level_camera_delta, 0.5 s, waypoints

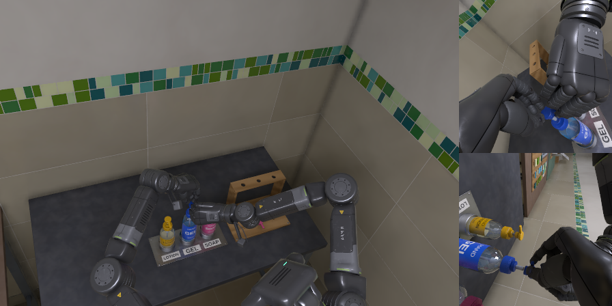R 33 1146 817, -38 57 73, -90 -5 -44, 0, tips 16 38 125, 16 57 126, 7 44 64, -10 43 57, -22 41 52. L 12 1120 843, 11 99 12, -80 16 -57, 3, tips 15 -38 124, 24 -56 125, 6 -56 126, -10 -40 66, -21 -39 59. Base. Camera 1382, 10 71 69, 99 -13 0

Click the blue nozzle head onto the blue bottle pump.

R499499499500500500500t501508498i501493497m500500500r500500500l500500500 L503505502499500500499t501500501i499500501m500500500r500500501l500500499 B500500500
